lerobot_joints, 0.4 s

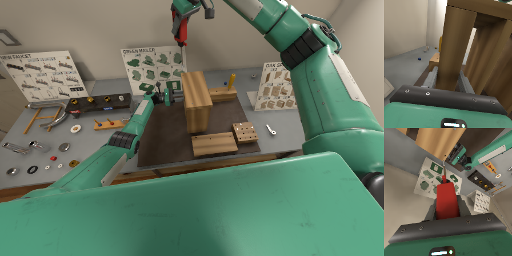R joints 92 23 -68 77 82 -83 9, 743 -50 473, 36 36 -86, -70 71 0, 42. L joints 46 -2 -20 32 106 -78 77, 725 -52 125, -1 -100 0, -100 1 0, 50. Torso joints 790. Base. Head -9 58. Camera 126 -11 706, 52 -8 -85, -15 -99 0
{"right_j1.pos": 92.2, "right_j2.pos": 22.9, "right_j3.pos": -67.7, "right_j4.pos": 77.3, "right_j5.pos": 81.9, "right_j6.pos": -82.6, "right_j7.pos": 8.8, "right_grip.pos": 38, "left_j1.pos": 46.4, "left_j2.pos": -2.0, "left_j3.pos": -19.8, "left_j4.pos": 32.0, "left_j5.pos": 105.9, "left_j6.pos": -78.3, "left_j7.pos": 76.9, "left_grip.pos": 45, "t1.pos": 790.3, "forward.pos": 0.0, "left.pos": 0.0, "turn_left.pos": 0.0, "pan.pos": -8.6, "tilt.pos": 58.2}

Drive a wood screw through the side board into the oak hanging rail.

{"right_j1.pos": 92.1, "right_j2.pos": 22.8, "right_j3.pos": -67.8, "right_j4.pos": 77.4, "right_j5.pos": 82.1, "right_j6.pos": -83.1, "right_j7.pos": 9.0, "right_grip.pos": 29, "left_j1.pos": 46.5, "left_j2.pos": -2.1, "left_j3.pos": -19.8, "left_j4.pos": 31.7, "left_j5.pos": 105.9, "left_j6.pos": -78.4, "left_j7.pos": 77.1, "left_grip.pos": 36, "t1.pos": 790.4, "forward.pos": 0.0, "left.pos": 0.0, "turn_left.pos": 0.0, "pan.pos": -8.6, "tilt.pos": 58.2}
